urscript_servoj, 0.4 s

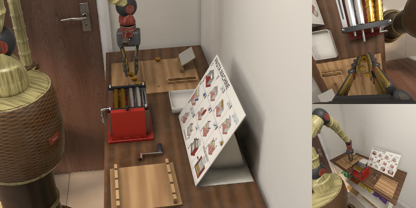R joints -48 1 49 92 1 38 -64, 357 371 144, -1 1 -100, -93 -36 1, 22. Torso joints 272. Base. Camera 1177 -1131 1026, -37 77 -52, 91 40 -5
servoj([-0.8406, 0.0153, 0.8473, 1.6061, 0.0185, 0.6697, -1.1177])
rq_move(212)
set_torso([0.272])
set_base([0.000, 0.000, 0.0000])

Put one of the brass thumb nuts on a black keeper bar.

servoj([-0.6739, 0.0052, 0.7900, 1.5811, 0.0055, 0.7658, -1.4988])
rq_move(231)
set_base([0.000, 0.000, 0.0001])
